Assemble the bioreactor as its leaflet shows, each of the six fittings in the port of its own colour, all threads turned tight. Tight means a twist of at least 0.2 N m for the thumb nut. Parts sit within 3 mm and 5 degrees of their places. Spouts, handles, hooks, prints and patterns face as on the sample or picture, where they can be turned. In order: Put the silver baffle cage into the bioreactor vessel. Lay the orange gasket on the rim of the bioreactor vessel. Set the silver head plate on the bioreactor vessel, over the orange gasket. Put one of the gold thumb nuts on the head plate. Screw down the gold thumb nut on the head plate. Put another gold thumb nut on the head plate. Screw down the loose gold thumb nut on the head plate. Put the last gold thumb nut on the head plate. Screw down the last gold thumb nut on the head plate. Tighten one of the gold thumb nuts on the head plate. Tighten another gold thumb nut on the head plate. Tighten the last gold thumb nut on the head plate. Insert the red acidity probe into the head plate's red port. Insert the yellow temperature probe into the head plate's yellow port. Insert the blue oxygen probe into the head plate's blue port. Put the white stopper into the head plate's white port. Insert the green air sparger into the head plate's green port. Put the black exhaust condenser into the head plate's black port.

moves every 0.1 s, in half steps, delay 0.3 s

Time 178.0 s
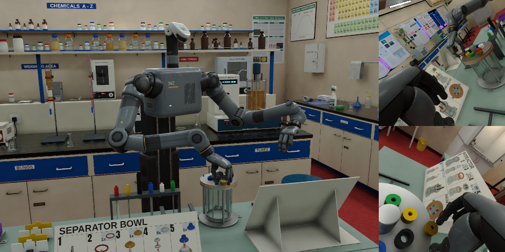C511 R537628582500600500597500475018t517522624i526571625m506543575r487540567e427587607 L617611647481594471552534578032t517478623i526429624m506429624r487460567e572584732

R475498490t505508499
Rt501503500
hold
R500500497t499499500
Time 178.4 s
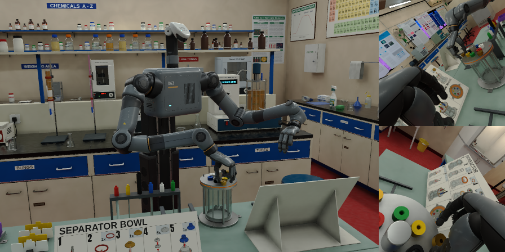C511 R536627587500600499597500475019t517521624i526570625m506543575r487540567e425588609 L617610648481594471552535578032t517478623i526429624m506429624r487460567e572584732

hold
R499488502
R497472500
R488462493500504500500
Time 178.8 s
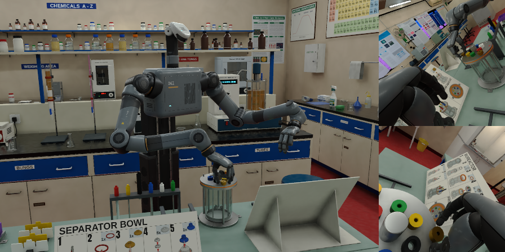C511 R536628586500600499597500475018t517522623i526571625m506543575r487540567e424588609 L617611648481594471552534578032t517478623i526429624m506429624r487460567e572584732

R473458483500506497500
R450460472500512497500
R429462460499518494500
R417466453498520493500
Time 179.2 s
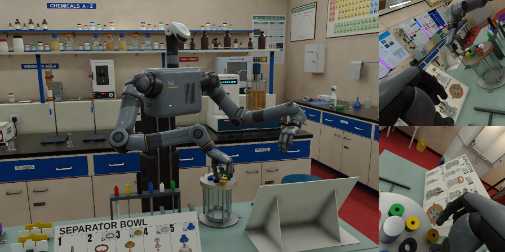C511 R534622585500600499596499473019t517522623i526571625m506543575r487540567e422586608 L617611648481594471552534578032t517478623i526429624m506429624r487460567e572584732

R414472450498524493500
R413476449495526493500
R413478449495528493500
R414480450495530493500
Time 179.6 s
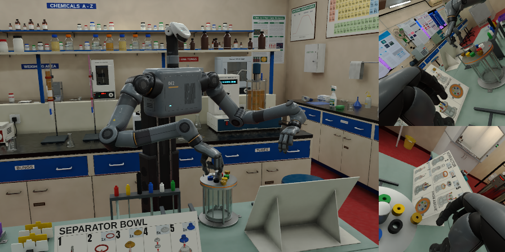C511 R519614576505600497592494461019t517522623i526571625m506543575r487540567e407582612 L617611648481594471552535578032t517478623i526429624m506429624r487460567e572584732

R413482452495530493500
R411484450494532492500
R413486449492532494500
R413486449492532494500
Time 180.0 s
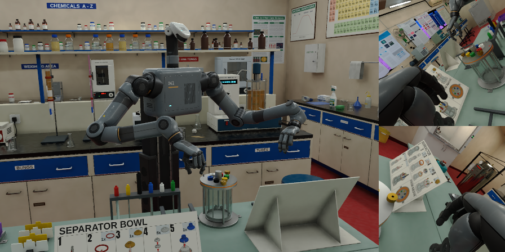C511 R500609565510599493581488442019t517522623i526571625m506543575r487540567e393578621 L617611648481594471552535578032t517478623i526429624m506429624r487460567e572584732

R413486449492532494500
R411490450491534495500
R413492452491532495500
R414492450491530495500
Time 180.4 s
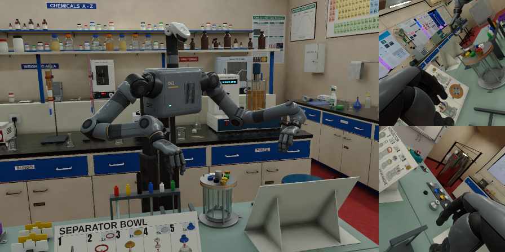C511 R480605554513598485564480426019t517522623i526571625m506543575r487540567e386577633 L617611648481594471552535578032t517478623i526429624m506429624r487460567e572584732

R413494449493530496500
R413498449493530496500e497504526
R413500449491528498500
R416504451493524499500
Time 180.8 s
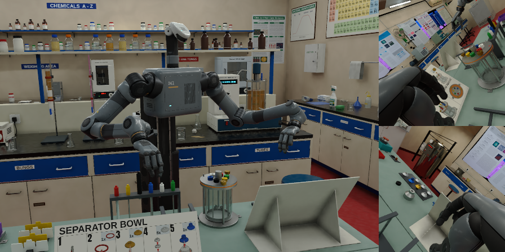C511 R461603544512596476545473415019t517522623i526571625m506543575r487540567e384578642 L617611648481594471552535578032t517478623i526429624m506429624r487460567e572584732

R417508453493522499500
R434516461494516501500
R456524474497510500500
R477520487497506500500
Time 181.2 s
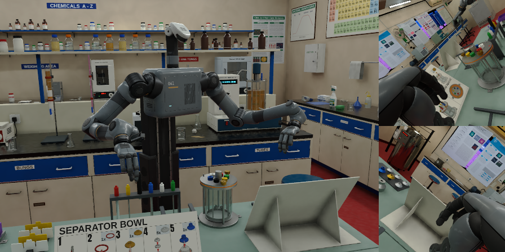C511 R442603533509595469527468409019t517522623i526571625m506543575r487540567e384579646 L617611648481594471552534578032t517478623i526429624m506429624r487460567e572585732

hold
hold
hold
hold
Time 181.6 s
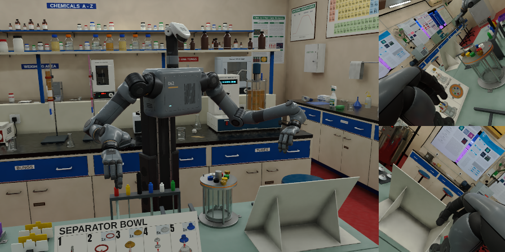C511 R434607528507594466520466408019t517522623i526571625m506543575r487540567e386580647 L617611648481594471552534578032t517478623i526429624m506429624r487460567e572585732

B500500496
B500500485
B500500469
R497500500 L498500496 B500500452
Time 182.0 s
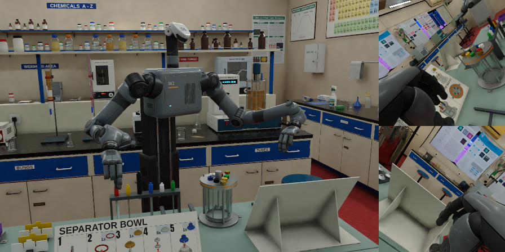C511 R434607528506594466520465408019t517522623i526571625m506543575r487540567e386580647 L617611648481594471552534578032t517478623i526429624m506429624r487460567e572585732

B500500440
R494502498 B500500432
B500500429
R499500502 B500500428
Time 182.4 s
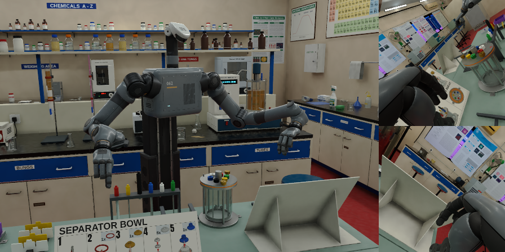C511 R417607533503594466511465407019t517522623i526571625m506543575r487540567e380580658 L612611633478594473560535572032t517478623i526429624m506429624r487460567e576585719

R500498503 L500500500 B500500432
B500500440
B500500453
R501500498 L502500501 B500500468
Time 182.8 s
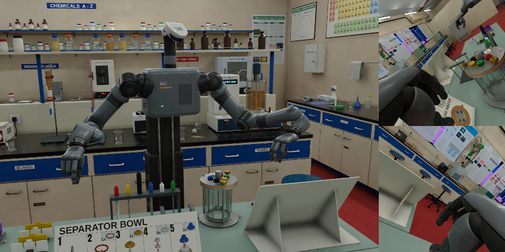C511 R383608548496594466491466407019t517522623i526571625m506543575r487540567e374580678 L594611605473594478574534558032t517478623i526429624m506429624r487460567e578585696

R504500498 L503500503 B500500484
R507498498 L505500504
L505500504
hold
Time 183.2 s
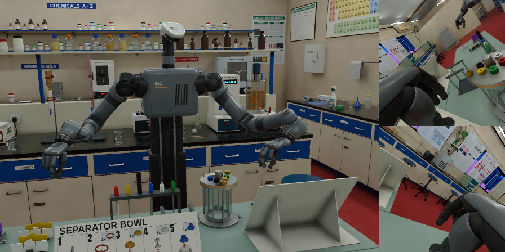C511 R364608561491594467479465409019t517522623i526571625m506543575r487540567e372580689 L581611590471594482581534548032t517478623i526429624m506429624r487460567e577584685

hold
hold
hold
Lt499502501i500497501m500501500
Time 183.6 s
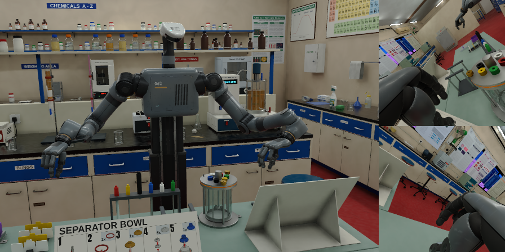C511 R365607561491594466479465409019t517522623i526571625m506543575r487540567e372580688 L582611590471594482580534548032t517478623i526429624m506429624r487460567e577584686

Lt499510502i501489502m500510494
Lt500521502i502477502m500521478
Lt500528499i502475500m500525461
Lt501525497i502478497m500515461
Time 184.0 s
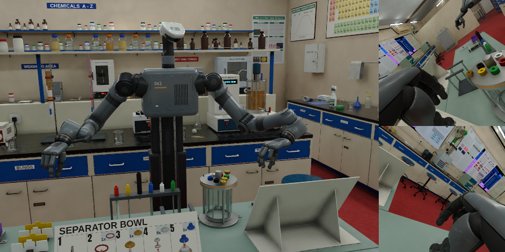C511 R365607561491594467479465409019t517522623i526571625m506543575r487540567e372580688 L582611590471594482580534548034t517479624i526427625m506429624r487460567e577584686

Lm500505475
Lm500501490
Lm500501496
Li500501500
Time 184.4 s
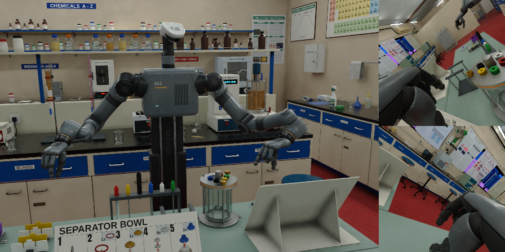C511 R365607561491594467479465409019t517522623i526571625m506543575r487540567e372580688 L582611590471594482580534548066t517509623i529398625m506456582r487460567e577584686

L494488501t500495502i500506501
L484472500500502500500t500489502i499510501
L462464499500504500500i499509499
L433466499500506503500t500489500
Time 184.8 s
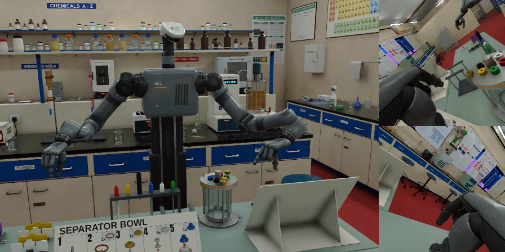C511 R365607561491594467479465409019t517522623i526571625m506543575r487540567e372580688 L582610590471594482580534548068t517513622i529399625m506456575r487460567e577584686

L412476497502508504500i500506499
L399488497503510503500i499509500
L394500496502512501500t500495499i499512500
L394508496503512500500t500490500i499511500
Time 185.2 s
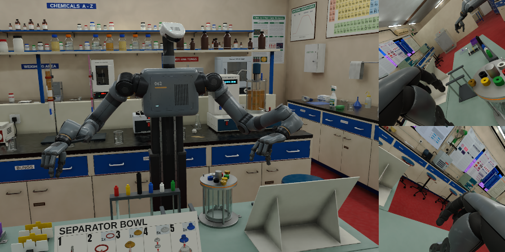C511 R365607561491594467479465409019t517522623i526571625m506543575r487540567e372580688 L571603590469594483582535546049t517499625i527411625m506457575r487460567e575586687

L397516496504512498500t500488500i500505500
L397520496504512498500t500490500i500505500
L397524496505514497500t500492500i500503500
L399530497507514495500t500499500i500507499m500500499r500500499
